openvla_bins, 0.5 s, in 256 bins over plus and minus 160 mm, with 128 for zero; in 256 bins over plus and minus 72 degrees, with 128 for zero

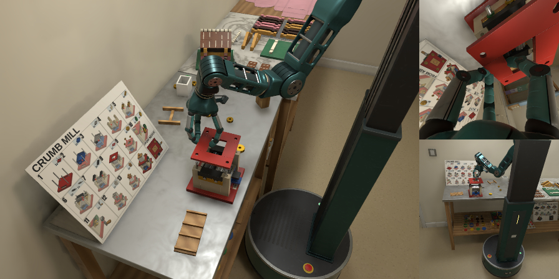R -36 0 976, -13 90 41, 21 43 -88, 21, tips 0 -5 152, 38 22 152, -6 3 151. Base. Camera 1700, 0 -72 -69

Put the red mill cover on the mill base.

130 139 132 128 130 128 29 128 128 128 128 128 128 128 128 128 128 128 128
